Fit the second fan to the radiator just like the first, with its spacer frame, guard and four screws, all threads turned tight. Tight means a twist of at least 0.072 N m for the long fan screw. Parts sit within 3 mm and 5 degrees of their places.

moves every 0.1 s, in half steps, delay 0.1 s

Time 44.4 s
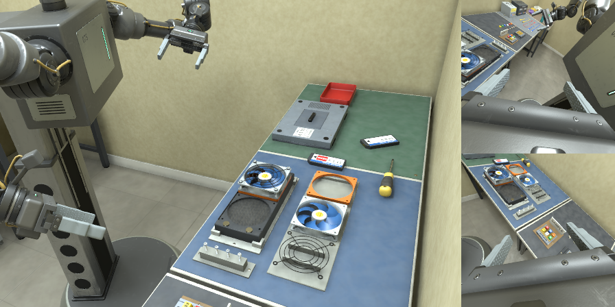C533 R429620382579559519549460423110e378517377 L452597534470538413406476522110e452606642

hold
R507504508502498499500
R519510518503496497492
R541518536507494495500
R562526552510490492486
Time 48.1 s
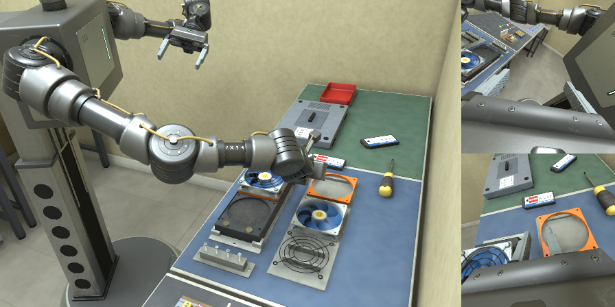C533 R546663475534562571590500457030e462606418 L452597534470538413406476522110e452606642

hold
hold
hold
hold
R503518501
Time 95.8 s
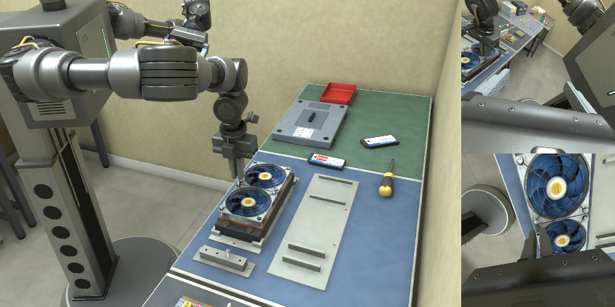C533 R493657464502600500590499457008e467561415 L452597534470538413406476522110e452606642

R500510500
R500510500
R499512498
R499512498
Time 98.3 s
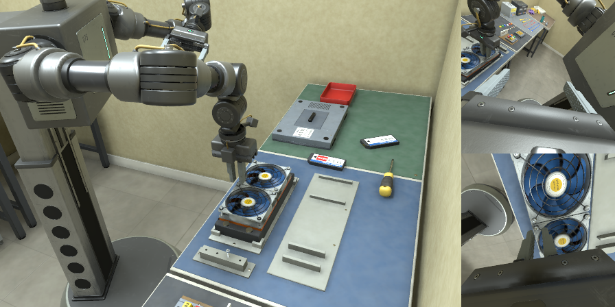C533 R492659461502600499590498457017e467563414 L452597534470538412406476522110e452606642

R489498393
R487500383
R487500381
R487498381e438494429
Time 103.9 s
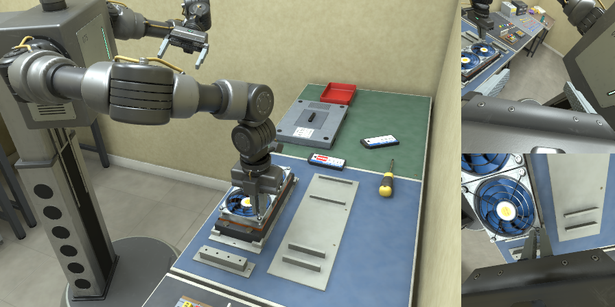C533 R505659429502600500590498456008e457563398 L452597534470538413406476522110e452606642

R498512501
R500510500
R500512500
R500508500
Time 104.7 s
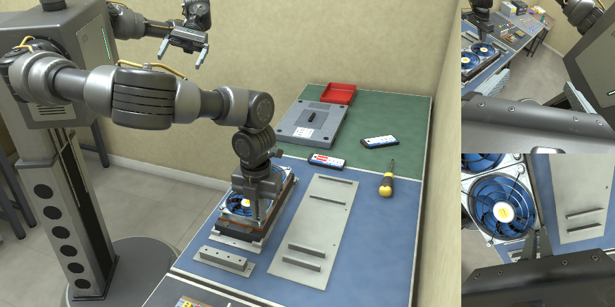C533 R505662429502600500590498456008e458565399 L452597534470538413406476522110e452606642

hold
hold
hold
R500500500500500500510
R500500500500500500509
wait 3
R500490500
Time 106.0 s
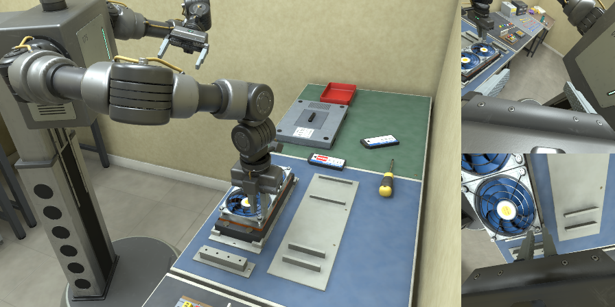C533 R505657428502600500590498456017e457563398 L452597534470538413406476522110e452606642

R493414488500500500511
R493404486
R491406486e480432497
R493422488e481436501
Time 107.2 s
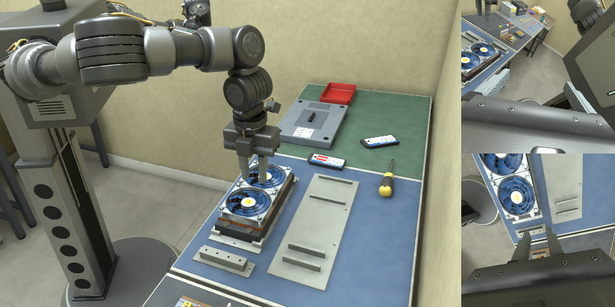C533 R503630424502600501590499456031e450544395 L452597534470538413406476522110e452606642

hold
B502500504
B508500513
R501500502 B517500526
R506502504 B525501540
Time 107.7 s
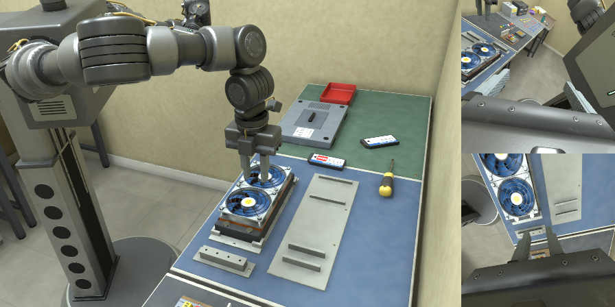C533 R505630426502600501591498458031e453544396 L453596535471538412405476521110e452606643

R508504505498500501500 B532502552
R506502506 L506502506 B538502561
B544503567
R501498504 B547503573
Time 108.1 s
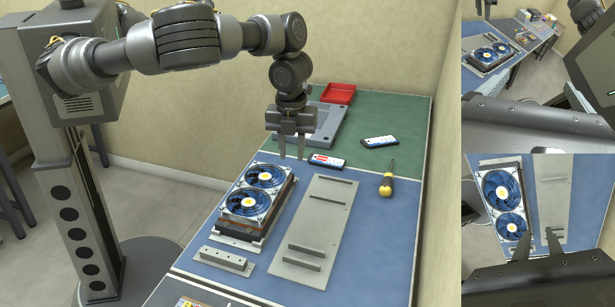C533 R531630448502600500596498471031e483544411 L463597548484538409403476507110e446606655

B549503576
L499500503 B550504578
B548503576
B547503574
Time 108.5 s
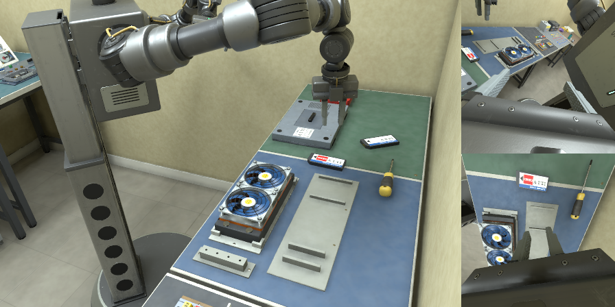C533 R563630488502600501600498492031e524544442 L475597570504538408404475486110e435606671

B543503566
B537502559
B530502547
R496498495 L496498495 B523501536
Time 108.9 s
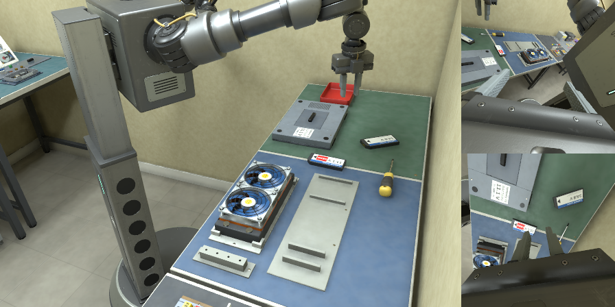C533 R584630530502600501599498513031e555544477 L481597593523538410409475467110e422606683

B515501523
R497498492 L498498494 B507501510
R499498492 L500498494 B501501499
B499501490
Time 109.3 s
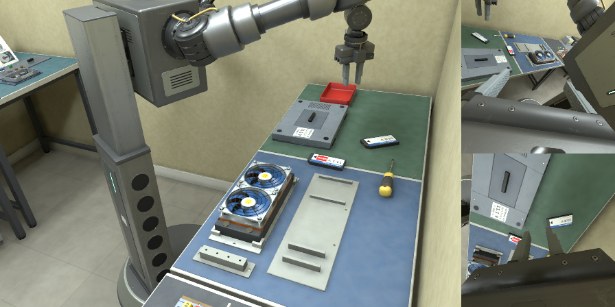C533 R590630546502600501598498520031e565544491 L483597602529538412412475460110e416606687

B500501482
B500501475
R502502499 B500501467
L502500499 B500501460
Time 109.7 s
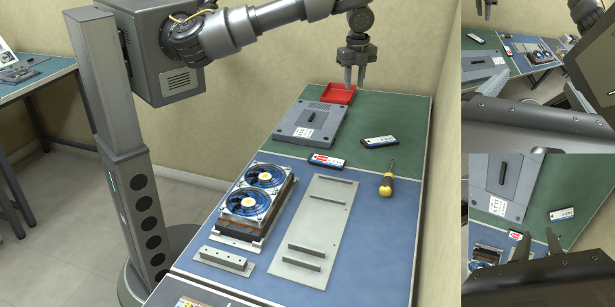C533 R589630538502600501599498516031e562544484 L485597598525538411410476464110e423606687

B500501453
B500501447
R499500498 L499500498 B500501441
R499500498 B500501435
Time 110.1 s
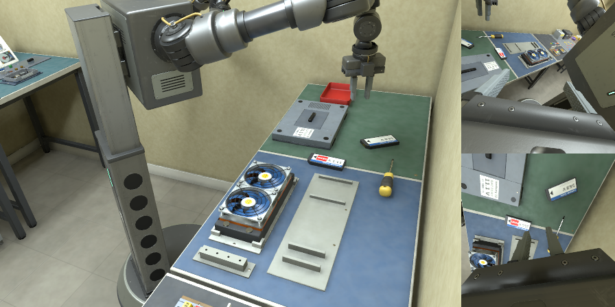C533 R588630515502600501600498502031e554544465 L493597589513538408406476476110e443606685

B500501430
L499500498 B501501425
B501501423
R499500498500502500500 L499500498 B500501418
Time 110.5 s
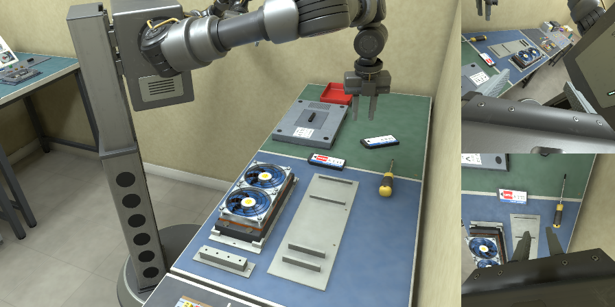C533 R580630482502600500598498482031e537544440 L501597574495538408403476496110e472606678

B500501417
R497498499 B501501415
B501501415
B501501412
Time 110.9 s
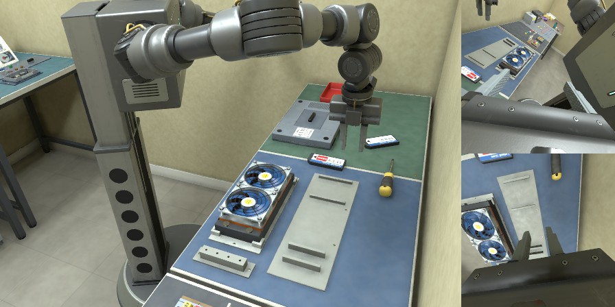C533 R561630445502600500591498458031e509544415 L508597553473538412405476519110e504606661

B501501413
B501501414
B500501417
B501501419
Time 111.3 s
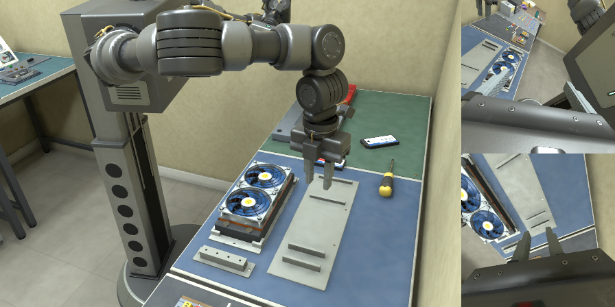C533 R533630413502600500577498437031e475544397 L509597531451538422413476543110e533606636

B501501423
B501501427
B501501430
B501501436
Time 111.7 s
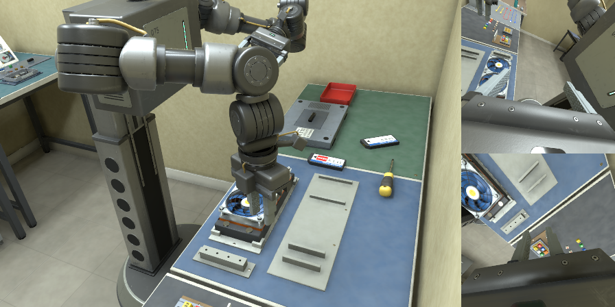C533 R501630390502600499561498421031e441544388 L505597511434538435425476561110e552606608

R501500502 B501501440
B501501446
B501501453
R503498501 B501501460
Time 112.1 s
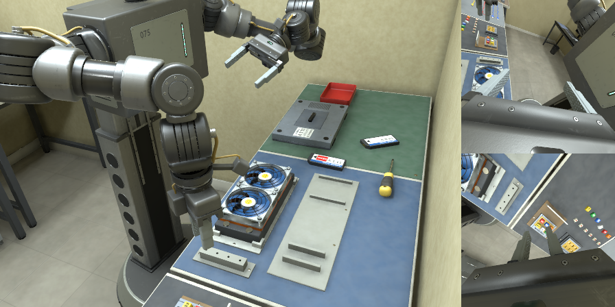C533 R474630379502600499546498411031e415544387 L498597497424538447437476574110e563606584

B501501467
B501501475
R501500502 B500501482
R503500503500498500500 L503500503 B500501490
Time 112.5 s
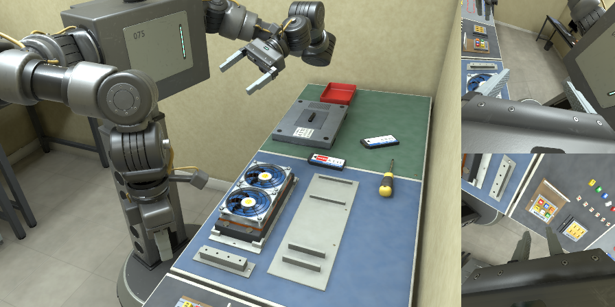C533 R458630374502600499537498407031e400544388 L494597489419538455445476580110e567606569

hold
hold
hold
hold
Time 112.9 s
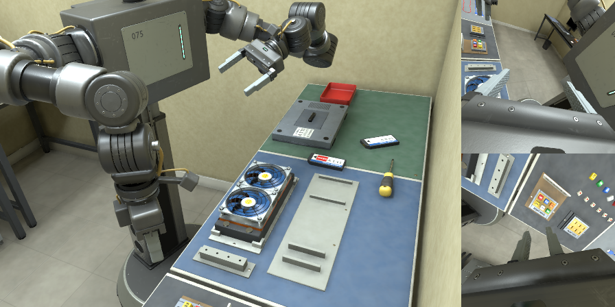C533 R456630374502600499536498407031e397544389 L493597488418538457446476581110e567606567

hold
hold
hold
hold
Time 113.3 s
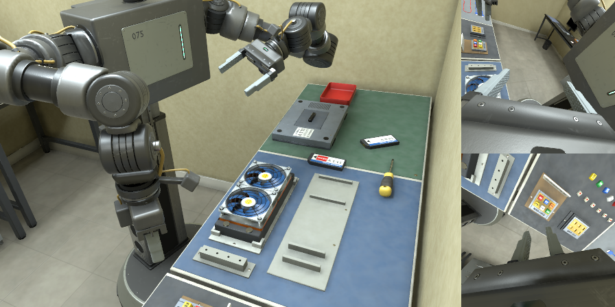C533 R456630374502600499536498407031e398544389 L493597488418538457446476580110e567606567

B500500500
hold
hold
L516508498501498497500
L537520497502496495491
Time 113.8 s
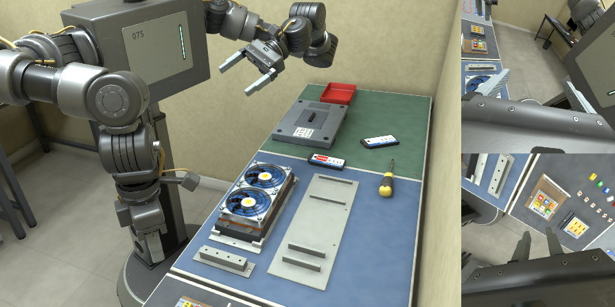C533 R456630374502600499536498407031e398544388 L494597488418538457446476580110e567606567

L567534497505494490500
L588548496506492487484
L606556493507488485500e512464545
L614560492509488484493e513456542
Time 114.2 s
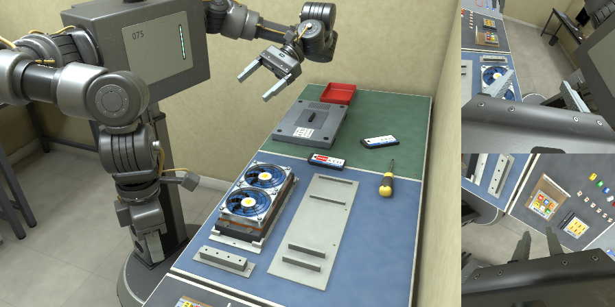C533 R456630374502600499536498407031e398544389 L508604487423545454441477577094e568604572

L621562492508486482500e515448535
L621564494508486482493e511458524
L619562493508486482500e510456516
L621562492510486481493e510456503
